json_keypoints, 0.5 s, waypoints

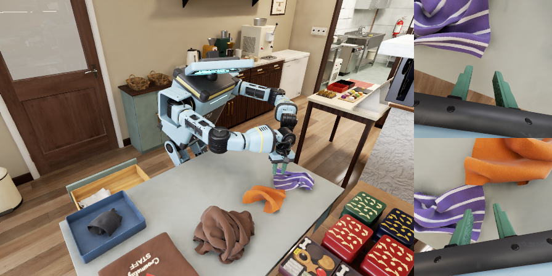R 611 -109 909, 1 0 -100, -71 -70 -1, 34. L 557 63 909, 1 -1 -100, -100 1 -1, 35. Base. Camera 864 -1049 1649, -52 68 -51, 80 60 0
{"right": {"points": [609.2, -109.1, 1028.9, 630.0, -89.8, 909.2, 591.2, -127.9, 908.7]}, "left": {"points": [556.7, 64.9, 1028.6, 529.9, 63.4, 908.4, 585.1, 63.1, 908.8]}, "base": [0.0, 0.0, 0.000]}

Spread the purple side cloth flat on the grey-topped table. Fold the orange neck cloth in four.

{"right": {"points": [629.6, -106.0, 1009.2, 650.3, -88.3, 889.3, 607.8, -122.2, 889.2]}, "left": {"points": [570.2, 51.4, 1009.0, 543.7, 56.6, 889.2, 594.8, 45.7, 888.8]}, "base": [-0.1, -0.1, 0.000]}
